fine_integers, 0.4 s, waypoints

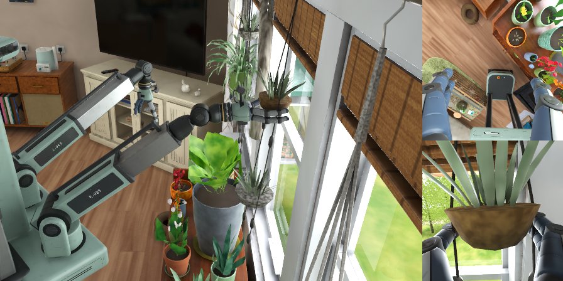R 590 -640 795, 70 -70 13, -71 -70 0, 95, tips 0 -57 146, 12 53 146, -12 58 147. L 683 169 454, 0 0 -100, 0 -100 0, 126, tips 0 75 145, 12 -74 147, -12 -74 147. Camera -333 -1221 1258, 64 60 -48, 70 -72 3
59048,-63954,79468,16229,-6732,18534,9542,0,-5676,14551,1151,5338,14609,-1152,5812,14689,68267,16921,45380,-31403,-4,-8,12610,0,7515,14544,1151,-7410,14652,-1152,-7410,14652

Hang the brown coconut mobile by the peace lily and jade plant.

59130,-63910,80651,16265,-6747,18514,8079,0,-2531,14522,1151,2605,14640,-1152,3413,14889,68268,16920,45370,-31410,-4,-14,12610,0,7516,14544,1152,-7410,14652,-1152,-7410,14652
